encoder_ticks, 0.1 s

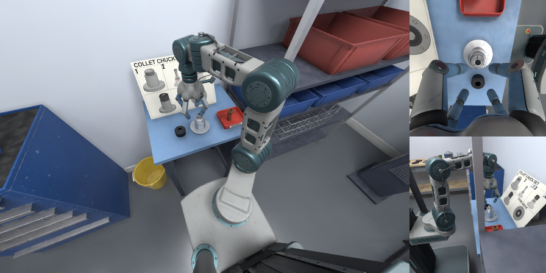R joints 44 -69 0 98 0 81 -112, 478 17 146, 0 0 -100, -71 70 0, 69, tips 0 -44 157, 44 0 157, 0 44 157, -43 0 157. Torso joints 490. Camera 8 137 602, 54 -21 -81, -36 -93 0
2553,1269,2053,3163,2054,2973,775,69,0,-44,157,44,0,157,0,44,157,-43,0,157,490

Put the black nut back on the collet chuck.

2496,1255,2072,3155,2051,2964,846,69,0,-44,157,44,0,157,0,44,157,-44,0,157,490
